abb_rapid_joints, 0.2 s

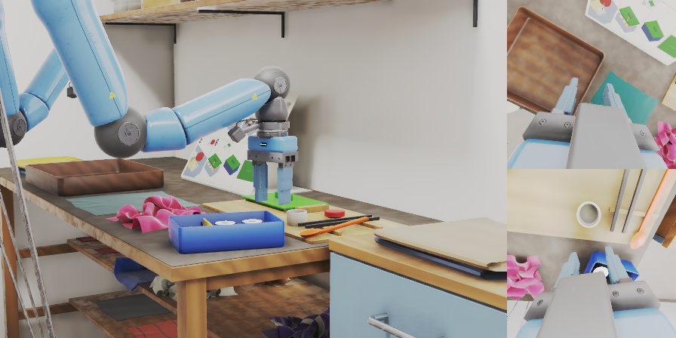R joints 7 15 96 0 -111 -21, 514 -274 74, 0 -1 -100, 22 -97 1, 51. L joints 29 5 128 7 -102 -10, 480 402 205, 51 14 -85, 26 -97 0, 50. Torso joints 677. Base. Camera -428 -1612 344, 55 82 -13, 83 -56 -1
T_ROB_R: MoveAbsJ [7.5,14.7,96.2,-0.5,-110.7,-20.6], vmax, fine, tool0;
T_ROB_R: g_MoveTo 51.2;
T_ROB_L: MoveAbsJ [28.6,5.1,128.5,7.2,-102.0,-10.1], vmax, fine, tool0;
T_ROB_L: g_MoveTo 50.5;
Set_torso [676.6];
Set_base [0.0,0.0,0.0];

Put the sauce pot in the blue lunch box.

T_ROB_R: MoveAbsJ [7.3,17.1,92.7,0.0,-109.5,-11.7], vmax, fine, tool0;
